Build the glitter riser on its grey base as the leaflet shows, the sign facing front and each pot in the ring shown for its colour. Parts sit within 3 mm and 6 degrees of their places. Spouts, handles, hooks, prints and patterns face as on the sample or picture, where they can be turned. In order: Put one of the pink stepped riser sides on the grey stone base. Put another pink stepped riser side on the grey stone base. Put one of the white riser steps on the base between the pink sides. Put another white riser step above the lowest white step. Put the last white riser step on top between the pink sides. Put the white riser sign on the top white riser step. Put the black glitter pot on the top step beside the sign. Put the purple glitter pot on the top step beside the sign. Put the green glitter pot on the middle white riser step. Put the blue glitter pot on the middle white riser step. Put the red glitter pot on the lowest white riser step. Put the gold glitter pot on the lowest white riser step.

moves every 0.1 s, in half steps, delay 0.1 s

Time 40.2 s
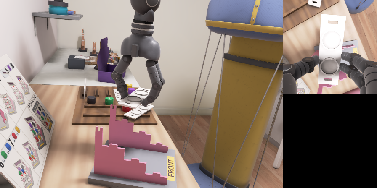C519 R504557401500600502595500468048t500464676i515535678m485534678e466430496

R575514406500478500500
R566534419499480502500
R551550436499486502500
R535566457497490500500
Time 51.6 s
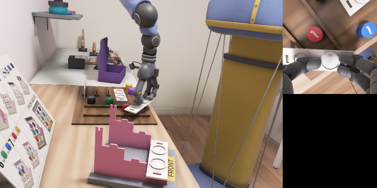C519 R513587477501600503550497586035t500470659i515528660m485527660e450441540

R501432408502488501500e510454437
R499454392502486501500e520470419
R498470384500484500500e526478413
R498478381500484500500
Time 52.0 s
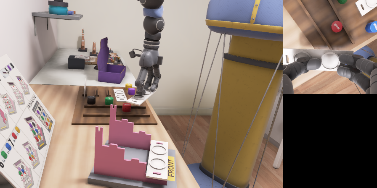C519 R513573459500600503543497590035t500470659i515528660m485527660e453430527

R499482382500486500500
R499480382499486502500
R501484381499484502500
R499484380499484502500e541492414
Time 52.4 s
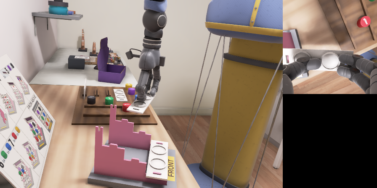C519 R511569434501600503532497595035t500470659i515528660m485527660e460428508

R499484380499484502500e545492415
R498488384497484500500
R500506391497484500500
R498518402499486502500
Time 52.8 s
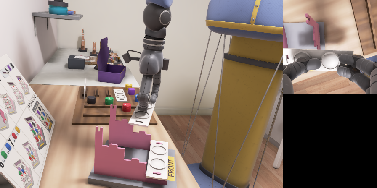C519 R511567408501600503520496598035t500470659i515528660m485527660e470426490

R500540428499490502500
R501552453
R500546479497498503500e521536476
R502532494e513524485
